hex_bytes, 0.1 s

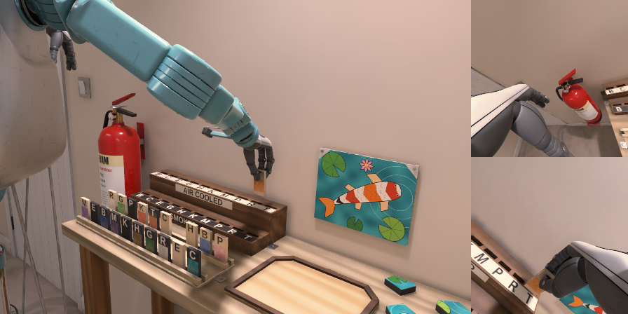R 73 309 993, 12 98 14, 63 -19 75, 4, tips 15 37 124, 21 56 125, 5 56 125. L -501 47 1156, 0 100 0, -9 0 -100, 96, tips 15 12 123, 21 -106 124, 4 -106 125. Base. Camera 489, 1 26 97, 100 -3 0

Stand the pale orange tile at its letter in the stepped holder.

7C583A87E800800800FFF800800800800800800800800800800800800800800800000800800800800800800800800800800800800
